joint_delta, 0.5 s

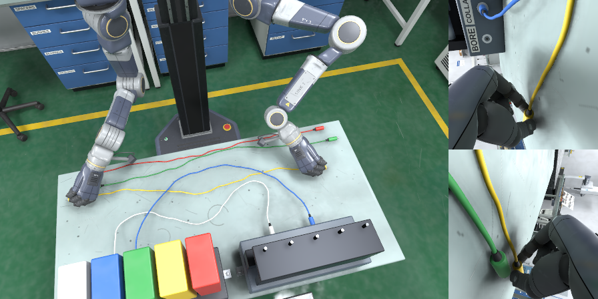R joints 61 3 -48 104 -34 -58 -21, 454 -433 12, -4 -77 -64, 100 -5 0, 4, tips 15 33 124, 16 59 126, 6 44 74, -10 40 66, -21 39 60. L joints 47 83 -128 97 13 -76 61, 524 350 13, 11 76 -65, -99 15 0, 1, tips 15 -35 124, 16 -60 125, 7 -44 73, -10 -40 65, -21 -39 59. Torso joints 587. Base. Camera 878 -53 943, -46 11 -88, 22 97 0

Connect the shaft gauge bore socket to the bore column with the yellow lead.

R495512500528531476465497t501512496i502488496m500500494r500500495l501500496 L509521514519513505482499t501495498i501506498m500500494r500500495l501500496 B500500500
